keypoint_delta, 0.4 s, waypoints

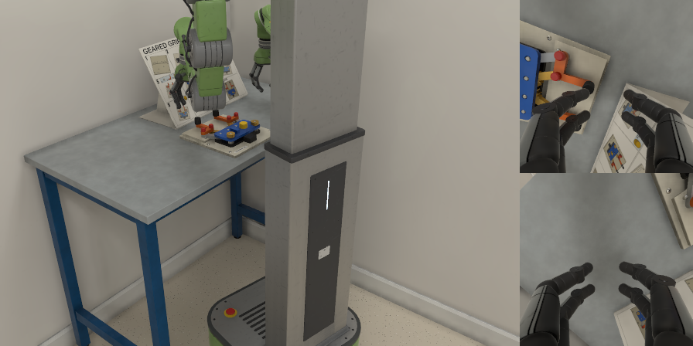R 21 685 1933, -1 100 0, -94 -1 -34, 37, tips 18 -26 147, 18 26 147, -18 26 146, -18 -26 147. L -243 679 1735, -4 100 2, -94 -5 33, 48, tips 19 32 147, 18 -32 147, -18 -32 147, -18 32 147. Base. Camera 776, 0 48 88, 100 1 0

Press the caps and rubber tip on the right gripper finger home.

R500500500496500498505500501t500500500i500499500m500500500r500500500 L409503470509504478508498511t500500500i500500500m500500500r500500500 B500500500
